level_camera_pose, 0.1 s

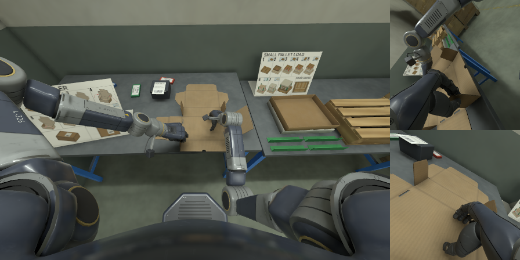R 96 629 449, -19 98 3, -2 -4 100, 62, tips 17 10 125, 21 85 125, 4 88 126, -13 86 121, -28 88 109. L -76 575 313, 5 97 25, -99 7 -8, 0, tips 16 -42 122, 23 -55 124, 7 -57 125, -10 -42 56, -22 -42 51. Base. Head 0 57. Camera 648, 0 84 54, 100 0 0
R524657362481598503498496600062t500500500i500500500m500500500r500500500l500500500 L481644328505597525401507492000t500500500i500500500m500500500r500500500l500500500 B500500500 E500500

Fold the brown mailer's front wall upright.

R524662362481598503498496600044t499509500m499499500l500499500 L481644336504599516401506490000t501488495i499504499m499509496r499499499
